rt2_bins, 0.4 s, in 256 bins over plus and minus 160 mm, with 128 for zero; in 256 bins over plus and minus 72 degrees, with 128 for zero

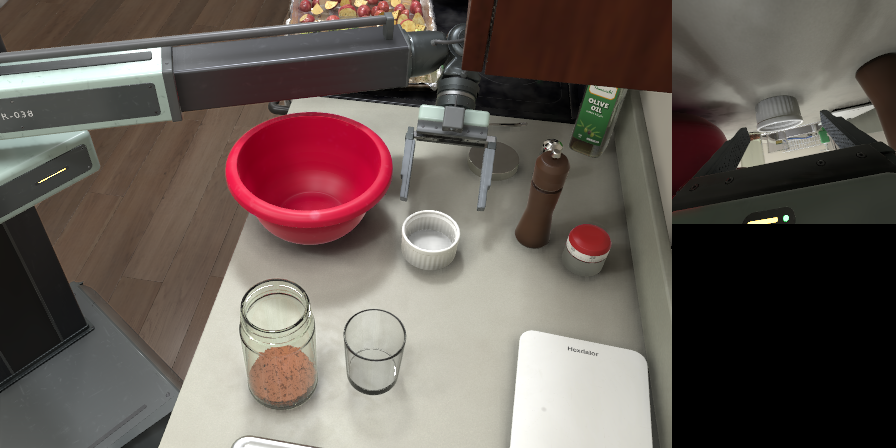R 664 534 62, 47 -71 -53, 83 55 1, 110. Camera 1102 -145 821, -49 49 -72, 71 70 0

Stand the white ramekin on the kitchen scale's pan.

0 144 92 108 138 135 114 0
